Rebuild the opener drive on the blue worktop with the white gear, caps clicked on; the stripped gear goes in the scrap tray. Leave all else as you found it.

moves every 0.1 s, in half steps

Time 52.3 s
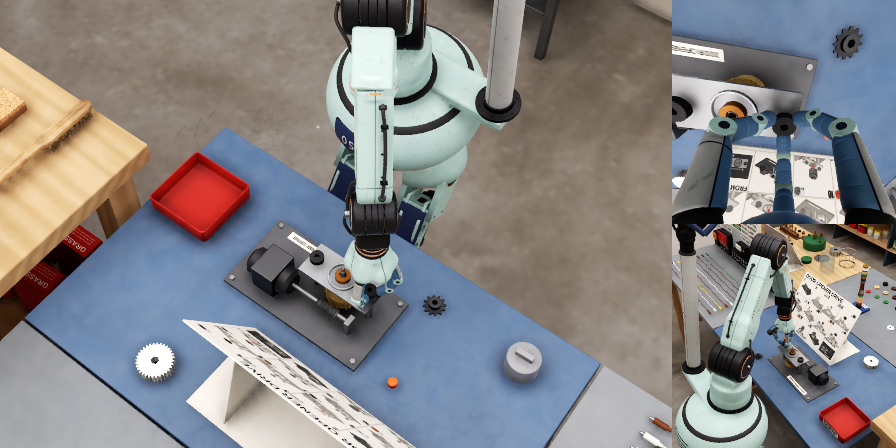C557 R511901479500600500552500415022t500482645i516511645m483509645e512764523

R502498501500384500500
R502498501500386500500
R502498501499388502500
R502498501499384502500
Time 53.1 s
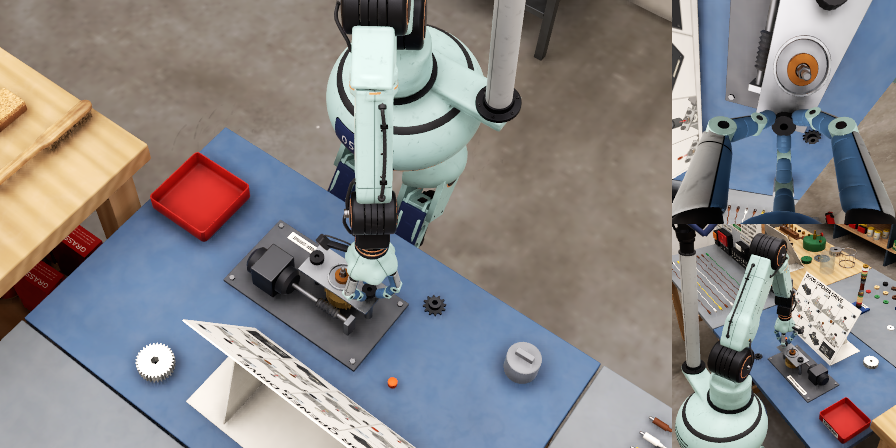C557 R512901479500600500570500571021t500481645i517509645m485509645e512764524

R500500500499386502500
R500498500499410502500
R500494500500458500500t500514494i484490491m516492491
hold
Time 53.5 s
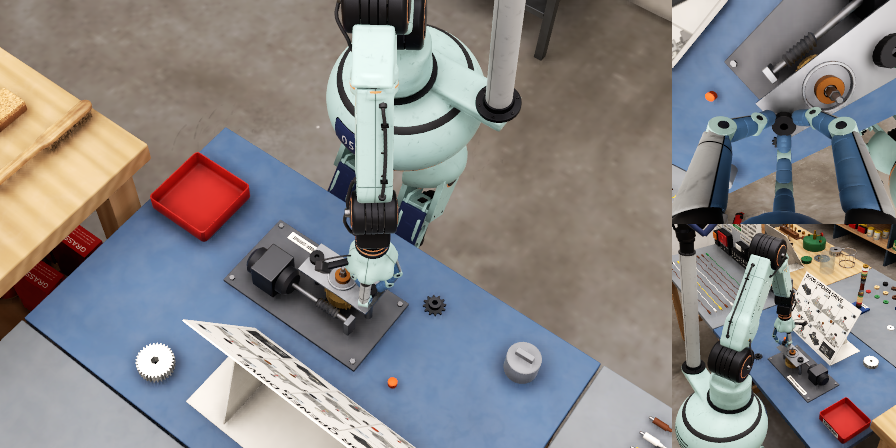C557 R512900479500600500526500597021t500481645i517509645m485509645e512763524

R500498500500500500500
hold
hold
R497480501500504500500
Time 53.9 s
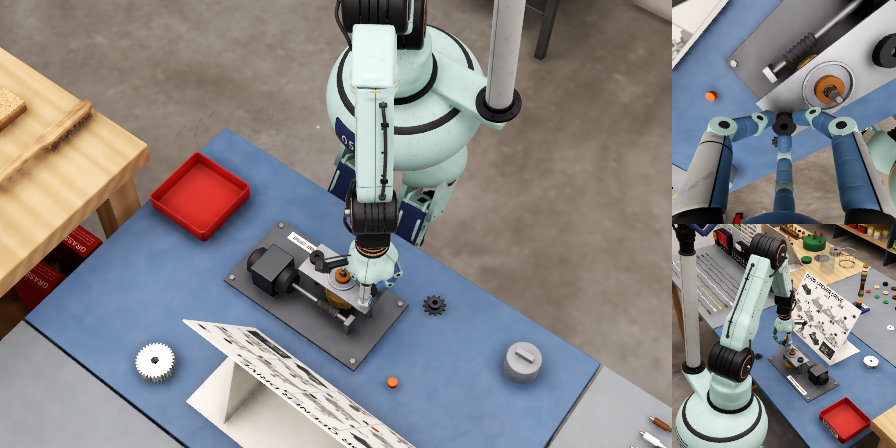C557 R512900479500600500526500597021t500481645i517509645m485509645e512763524

R489462502500514500500m515490491
R458466505500546500500
R428482507500580500500
R411494508501600498500
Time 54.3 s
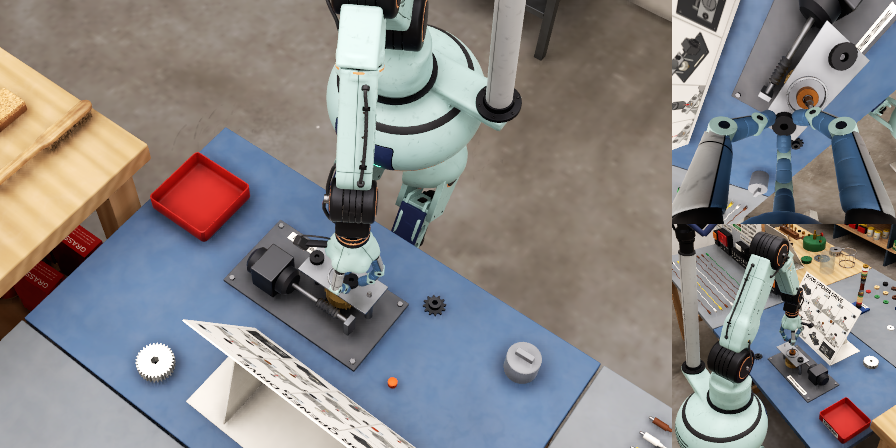C557 R503894480500600500556500583021t500481646i517509645m485509645e508760529

R406498509501606498500
R403500512502612501500
R403500512502612501500
R402500509500612500500
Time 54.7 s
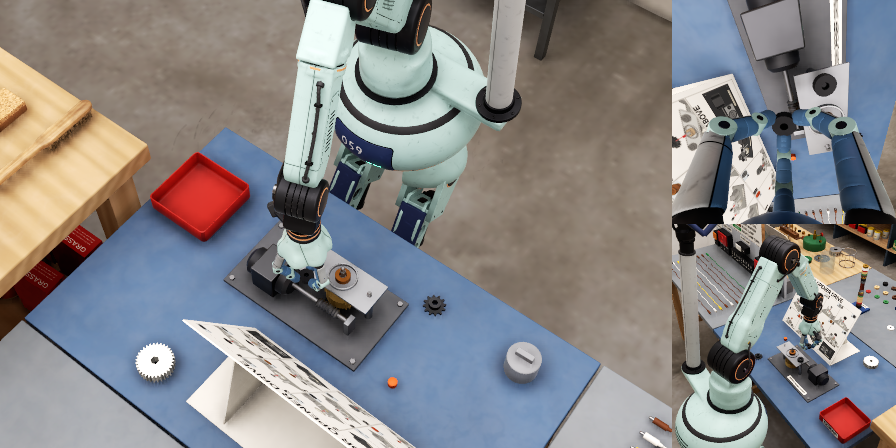C557 R480893482501600500600499504021t500481646i517509645m484509645e499761531

R404500510500610500500
R405500512502608501500
R403500512501610503500
R401500511499612502500t500514493i483491491
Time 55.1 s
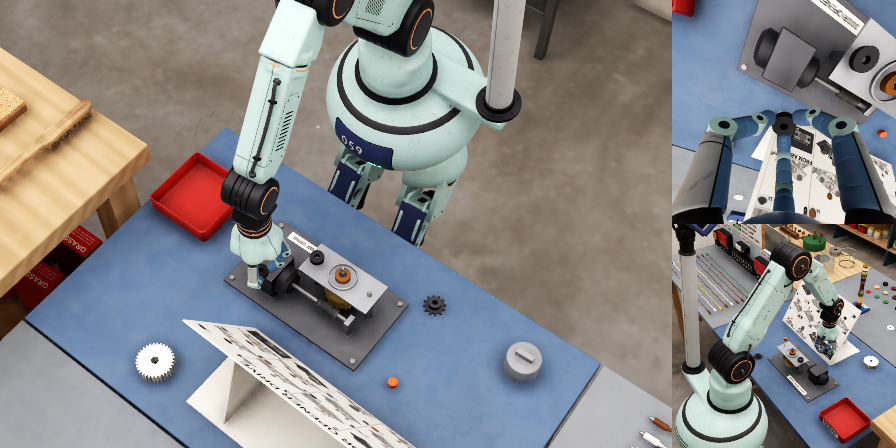C557 R459893485500600500570500429021t500481646i517509645m485509645e490764532

R404500510500610500500
R404500510500612500500
R406502510500610500500
R406508510500610500500
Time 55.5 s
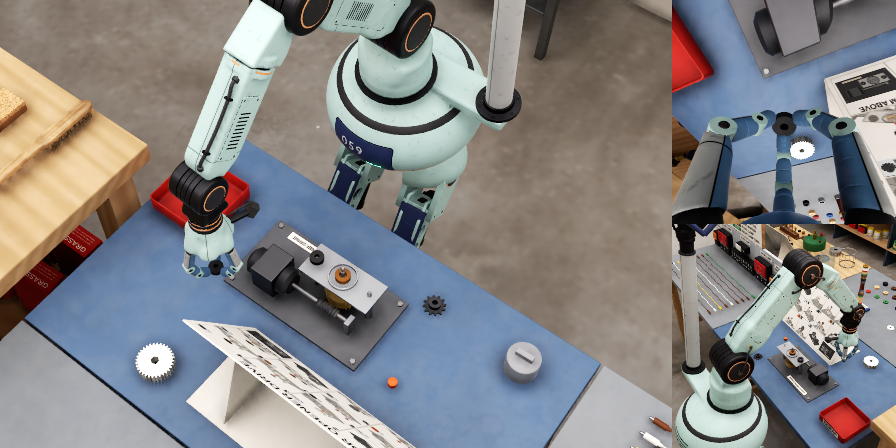C557 R438894487501600500494500400021t500481645i517510645m484509645e480769533

R408520509500606500500
R425548509499586502500
R447576506499560502500
R474590502499532502500
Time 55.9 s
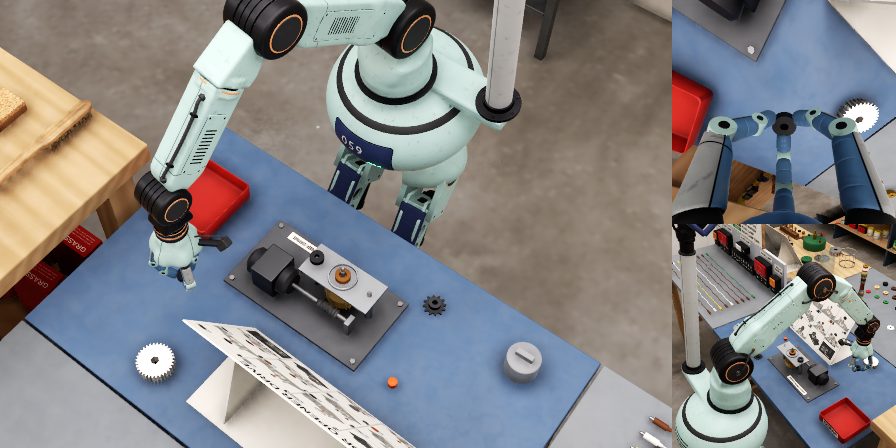C557 R424906489501600500441501419021t500481645i517510645m484509645e469779530

R491594501
R500580500
R502560501
R502540501
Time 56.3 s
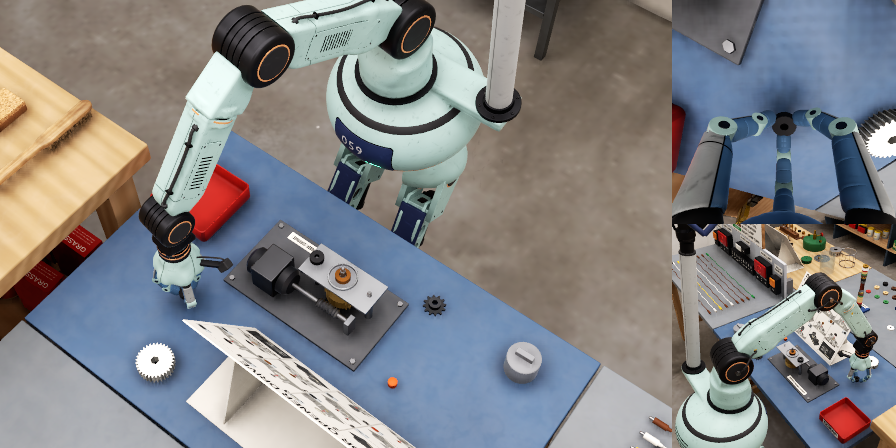C557 R423921489500600500440500420021t500481645i517510645m484509645e464791526

R502528501t500511495i487491493m512492494
R502514501500500500500t500509496i490493495m509494496
R500504500
Rm510494495
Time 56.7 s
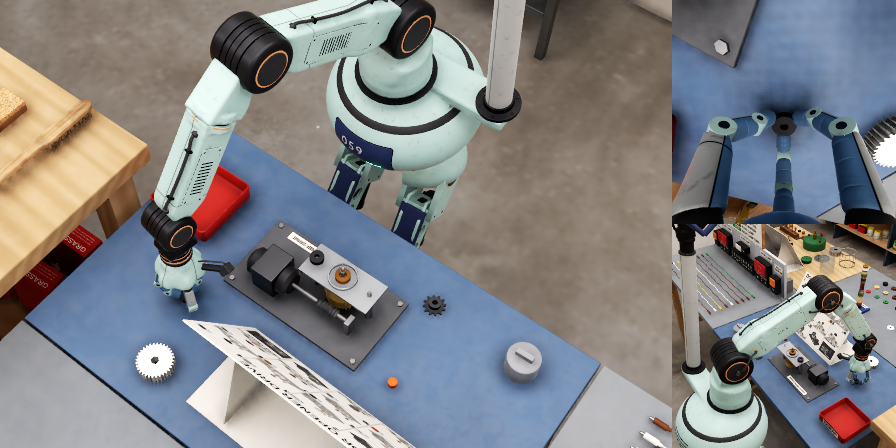C557 R424924489500600500440500420022t500481645i517510646m484509646e463793525

hold
Rt500507497i492495496m508495496
Rt500502499i497498499m503498499
Rt500499500i501500500m499500500
Rt500497500i503501500m497502500
R500500500t500495500i504502500m495502500
Rt500494500i505503500m494504500
